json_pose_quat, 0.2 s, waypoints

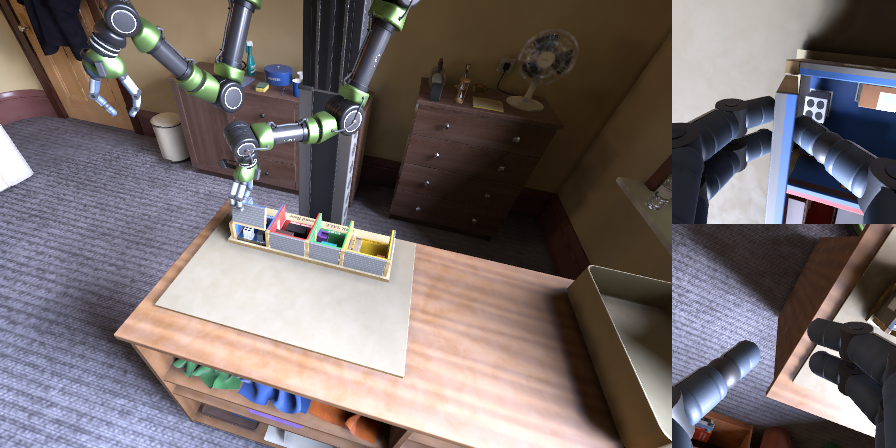R 490 -423 428, 0 0 -100, -56 83 0, 30, tips 0 -24 146, 12 23 146, -12 23 147. L 468 -113 173, 31 -13 -94, -95 -4 -31, 7, tips 0 12 145, 12 -12 146, -12 -12 146. Base. Camera 1138 352 825, -72 -16 -68, -28 96 8
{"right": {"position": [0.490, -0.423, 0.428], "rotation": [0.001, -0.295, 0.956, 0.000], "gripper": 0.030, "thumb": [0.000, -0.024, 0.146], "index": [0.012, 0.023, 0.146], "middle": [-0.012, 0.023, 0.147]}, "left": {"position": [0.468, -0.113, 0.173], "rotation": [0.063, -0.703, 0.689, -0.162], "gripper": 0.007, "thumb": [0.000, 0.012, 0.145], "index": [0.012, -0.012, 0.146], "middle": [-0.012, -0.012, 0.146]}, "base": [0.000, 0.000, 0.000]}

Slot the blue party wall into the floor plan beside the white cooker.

{"right": {"position": [0.490, -0.424, 0.428], "gripper": 0.029, "thumb": [0.000, -0.023, 0.146], "middle": [-0.012, 0.022, 0.147]}, "left": {"position": [0.471, -0.112, 0.165], "rotation": [0.046, -0.708, 0.689, -0.148], "gripper": 0.000, "thumb": [0.000, 0.003, 0.142], "index": [0.012, -0.005, 0.143], "middle": [-0.012, -0.003, 0.143]}}
